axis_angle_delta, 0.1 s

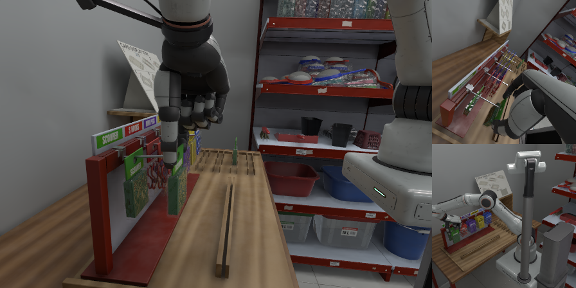R 626 241 243, 6 0 -100, 1 -100 0, 42, tips 21 23 177, 21 109 178, 9 64 89, -14 60 80, -31 59 72. Base. Camera 518 644 356, 9 -97 -24, -99 -10 4

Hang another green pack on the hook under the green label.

position: 1.7 0.1 -0.2; rotation: 0.66 -0.61 -0.44 0.1; gripper: 2.7; thumb: 0.0 1.1 -0.1; index: 0.1 -1.1 -0.1; middle: 0.0 0.0 0.0; ring: 0.0 0.0 0.0; little: 0.1 0.0 0.0
base: 0.0 0.0 0.0
